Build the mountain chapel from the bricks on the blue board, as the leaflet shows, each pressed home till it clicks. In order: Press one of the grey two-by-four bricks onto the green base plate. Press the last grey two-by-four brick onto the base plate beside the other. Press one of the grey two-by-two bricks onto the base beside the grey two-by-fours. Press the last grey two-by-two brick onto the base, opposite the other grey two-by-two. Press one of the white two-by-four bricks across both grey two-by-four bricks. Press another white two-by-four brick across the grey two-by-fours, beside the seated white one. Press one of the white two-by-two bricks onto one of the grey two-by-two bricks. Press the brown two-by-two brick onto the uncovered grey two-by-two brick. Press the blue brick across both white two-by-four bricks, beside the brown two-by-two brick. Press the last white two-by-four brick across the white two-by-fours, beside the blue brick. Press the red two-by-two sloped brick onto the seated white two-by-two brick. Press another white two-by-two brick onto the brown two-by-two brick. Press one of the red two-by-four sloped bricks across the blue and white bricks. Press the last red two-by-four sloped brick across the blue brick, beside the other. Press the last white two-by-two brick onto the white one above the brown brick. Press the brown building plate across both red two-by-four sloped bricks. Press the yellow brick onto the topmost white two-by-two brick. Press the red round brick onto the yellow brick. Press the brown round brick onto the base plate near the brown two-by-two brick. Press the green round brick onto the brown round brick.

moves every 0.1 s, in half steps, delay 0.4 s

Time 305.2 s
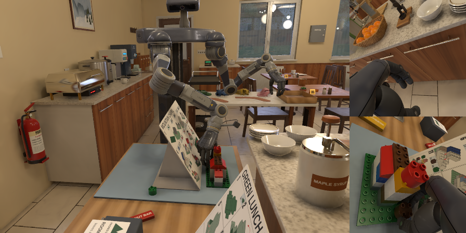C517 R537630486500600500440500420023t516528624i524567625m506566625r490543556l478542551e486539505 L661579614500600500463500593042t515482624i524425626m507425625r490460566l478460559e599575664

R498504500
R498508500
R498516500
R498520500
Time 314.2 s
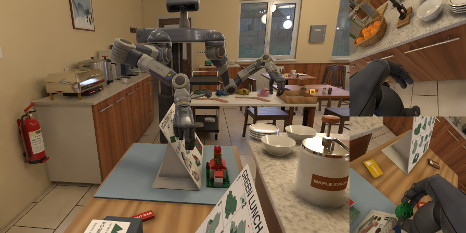C517 R514592453503600501497501400023t515529624i524567626m505566625r490542556l478542551e446507509 L660579614500600500463500593042t515482624i524425626m507425625r490460566l478460559e599575664

R550556574500536502500e591562487
R545566567500534502500e587566496
R535568555500530502500
R523566538500526502500
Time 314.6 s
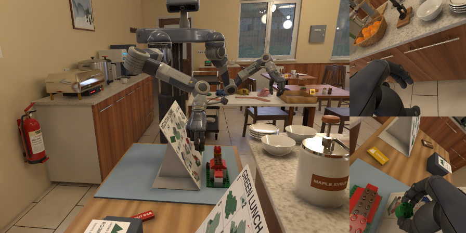C517 R528604473502600500467501406023t515529624i524567626m505566625r490542556l478542551e465519502 L661579614500600500463500593042t515482624i524425626m507425625r490460566l478460559e599575664

R512550520500520500500
R504534509500512500500
R498518502500506500500
R498508500
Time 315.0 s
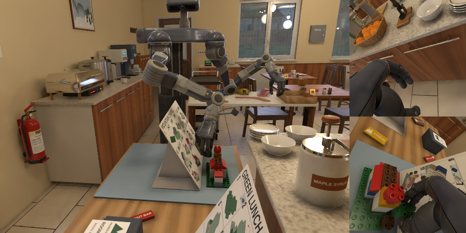C517 R536619485500600500445500416023t515529624i524567626m505566625r490542556l478542551e481533503 L661579614500600500463500593042t515482624i524425626m507425625r490460566l478460559e599575664

Rt502530488i498483494r499501499
hold
hold
hold
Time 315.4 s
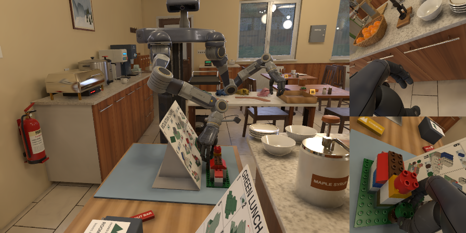C517 R537624486500600500440500420023t515529624i524567626m505566625r490542556l478542551e484537504 L661579614500600500463500593042t515482624i524425626m507425625r490460566l478460559e599575664

hold
R496498501
hold
hold
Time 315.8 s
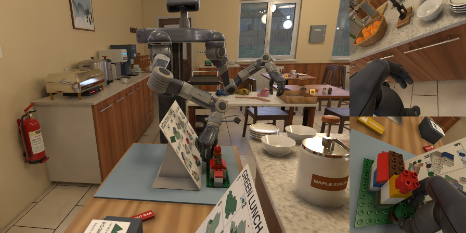C517 R537624486500600500440500420023t514528624i524567625m505566625r490543556l478542551e484538504 L661579614500600500463500593042t515482624i524425626m507425625r490460566l478460559e599575664

R498500500500502500500
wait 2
R500504502500502500500
R501508504e511502502
R501508504500502500500e510498500
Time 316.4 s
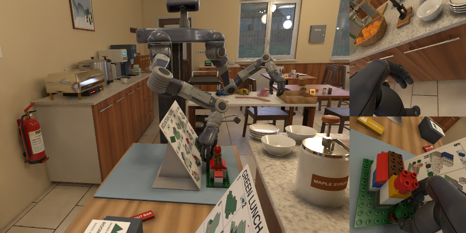C517 R537624486500600500440500420023t514528624i524567625m505566625r490543556l478542551e484538504 L661579614500600500463500593042t515482624i524425626m507425625r490460566l478460559e599575664

R498506502e506502501
R498504500
R498504500
R498504500
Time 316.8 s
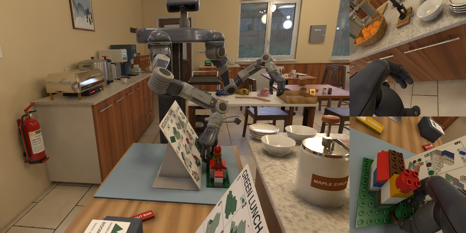C517 R537625486500600501439500421023t514528624i524567625m505566625r490543556l478542551e485538504 L661579614500600500463500593042t515482624i524425626m507425625r490460566l478460559e599575664

R498504500
R498510500
R498516500
R498520502
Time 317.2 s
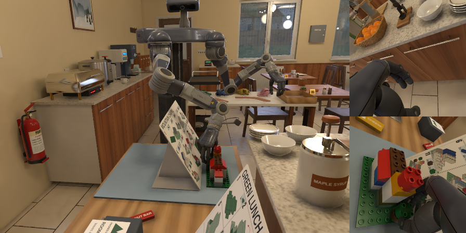C517 R537626486500600501439500421023t514528624i524567625m505566625r490543556l478542551e486538504 L661579614500600500463500593042t515482624i524425626m507425625r490460566l478460559e599575664

R498522500
R498522500
R498520502t505532487m500485494
hold
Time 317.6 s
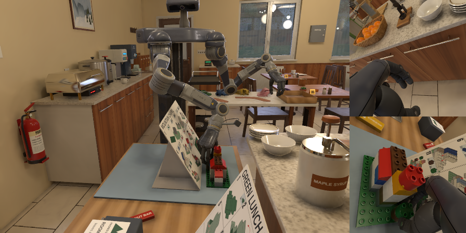C517 R537628486500600500438500421023t514528624i524566625m505566625r490543556l478542551e486539505 L661579615500600499463501593042t515482624i524425626m507425625r490460566l478460559e599575664

hold
R498512502
R498506502t504525492i498489497m501489496
R498502502t501509498i499496499m500496499
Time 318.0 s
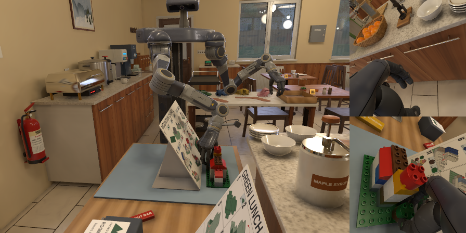C517 R537628486499600500438499421023t513527624i524565624m505565624r490543556l478542551e486540505 L661579615500600499463501593042t515482624i524425626m507425625r490460566l478460559e599575664

R498500502t500499500i500501500m500501500
R498502502500500498500t500498500i500502500m500502500
R498498502t500497500i500503500m500503500
R498484502t500496500i500504500m500503500
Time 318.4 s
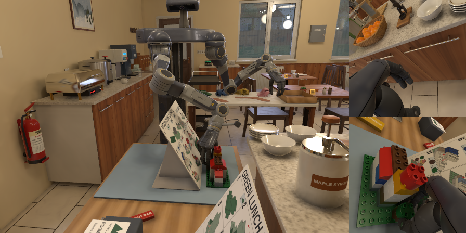C517 R537628486499600500438500421023t514527624i524565625m505565624r490543556l478542551e486540505 L661579615500600500463500593042t515482624i524425626m507425625r490460566l478460559e599575664

R498466500t501492500i500508500m500508500r500499504l500499504e497478492
R496440501t501494500i500506500m501507500r500499503l500499503e492464487
R494418503t501497500i499503500m501504500r500498507l501498506e485458486
R492408503r500499504l500499503e481454487
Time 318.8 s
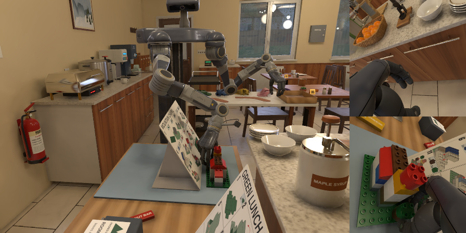C517 R537628486500600500439500421028t513525624i524568625m505568625r490543556l478542551e486540505 L661579614500600500463500593042t515482624i524425626m507425625r490460566l478460559e599575664

R487406505m501500500l500500503e475448488
R471412507500502500500r500500502l500500502e466452492
R455420512t501500500e453458497
R444428516r500500502e441458501
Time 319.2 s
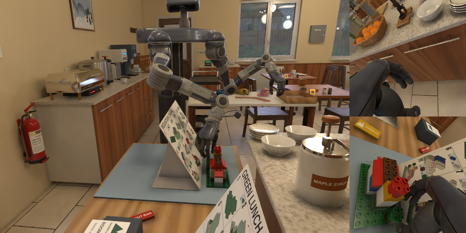C517 R537616486500600500438500421042t514518624i524575625m505575625r490541560l478540554e483533503 L661579614500600500463500593042t515482624i524425626m507425625r490460566l478460559e599575664

R442432517r500500502l501500501e442458505
R450442513l501500501e450464507
R459454512e463458507 Le502500498
R471468507e479458506
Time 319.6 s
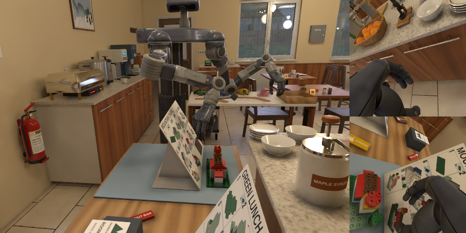C517 R530594488500600500438500422042t515518624i523575625m506575625r490541564l478540558e471520501 L661579614500600500463500593042t515482624i524425626m507425625r490460566l478460559e599575664

R483482505e491466504
R491492504
hold
hold
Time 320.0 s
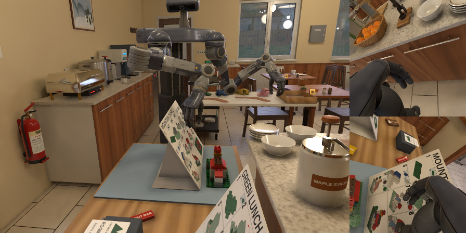C517 R520583491501600500438500422042t515518624i523575625m506575625r490541565l479540559e463513502 L660579614500600500463500593042t515482624i524425626m507425625r490460566l478460559e599575664

hold
hold
hold
hold
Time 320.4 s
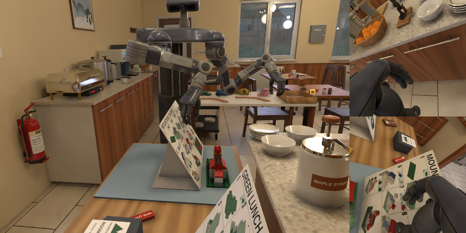C517 R518581491500600500438500422042t515518624i523575625m506575625r490541565l479540559e461508503 L661579614500600500463500593042t515482624i524425626m507425625r490460566l478460559e599575664

hold
hold
hold
hold
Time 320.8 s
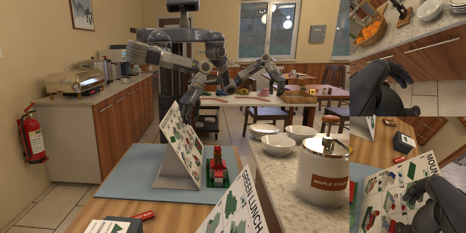C517 R518581491500600500438500422042t515518624i523575625m506575625r490541565l479540559e461508503 L661579614500600500463500593042t515482624i524425626m507425625r490460566l478460559e599575664

hold
hold
hold
hold
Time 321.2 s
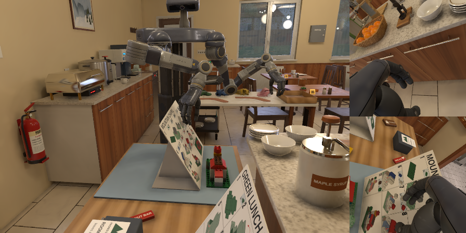C517 R518581491500600500438500422042t515518624i523575625m506575625r490541565l479540559e461508503 L661579614500600500463500593042t515482624i524425626m507425625r490460566l478460559e599575664

done
